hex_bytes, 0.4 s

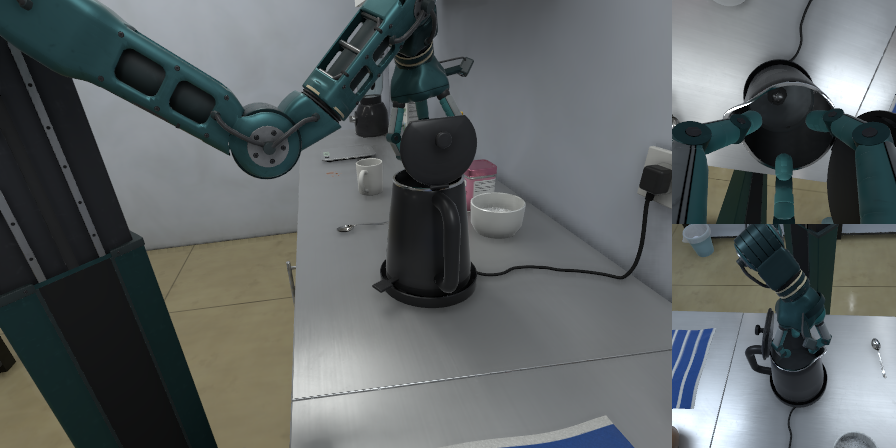R 141 189 634, 14 99 -6, -18 -3 -98, 50, tips 0 -33 152, 29 17 153, -29 17 153. Camera 436, -4 43 90, 100 10 0

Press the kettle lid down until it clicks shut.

7D8712596A867C78A5A8B8007F07FF800800800800800800
